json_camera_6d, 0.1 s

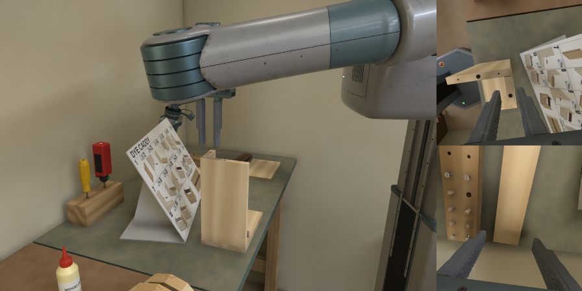R -238 27 1454, -25 89 38, -37 27 -89, 82. L -24 -14 872, 0 95 30, -94 -10 33, 30. Base. Camera 538, 0 -95 -30
{"right": {"position": [-0.238, 0.027, 1.454], "rotation": [0.894, 0.361, -0.264, -0.372, 0.272, -0.887], "gripper": 0.082}, "left": {"position": [-0.024, -0.014, 0.872], "rotation": [-0.344, 0.281, -0.896, -0.939, -0.104, 0.328], "gripper": 0.030}, "base": [0.000, 0.000, 0.000]}

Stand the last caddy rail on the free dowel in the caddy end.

{"right": {"position": [-0.237, 0.037, 1.459], "rotation": [0.894, 0.361, -0.265, -0.373, 0.272, -0.887], "gripper": 0.082}, "left": {"position": [-0.024, -0.014, 0.873], "rotation": [-0.344, 0.281, -0.896, -0.939, -0.103, 0.329], "gripper": 0.030}, "base": [0.000, 0.000, 0.000]}
